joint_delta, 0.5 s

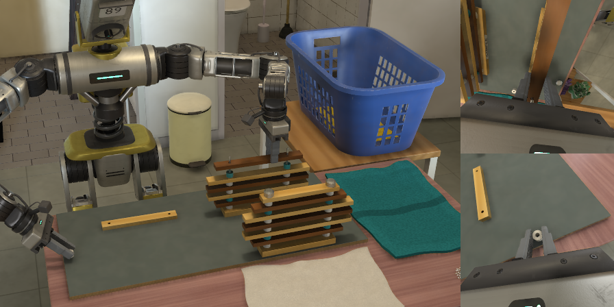R joints 64 51 -79 78 -60 55 -70, 524 -190 36, 15 70 -70, 98 -21 0, 19. L joints 86 68 -74 93 -91 102 -65, 444 392 181, 0 0 -100, -100 0 0, 27. Torso joints 438. Base. Camera 1993 -218 1112, -83 26 -49, 30 95 1

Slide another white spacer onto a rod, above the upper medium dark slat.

R586487459625438461682494 L481504494505492476500512 B500500500
